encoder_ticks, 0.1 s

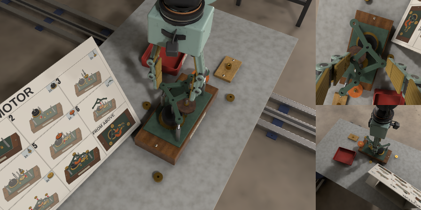R joints -23 45 89 0 47 16, 822 339 168, 0 0 -100, 14 -99 0, 88. Torso joints 155. Camera 1309 573 834, -50 -30 -81, -51 86 0
1784,2554,3056,2045,2582,2225,88,155

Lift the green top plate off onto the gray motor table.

1786,2542,3057,2046,2594,2219,80,155
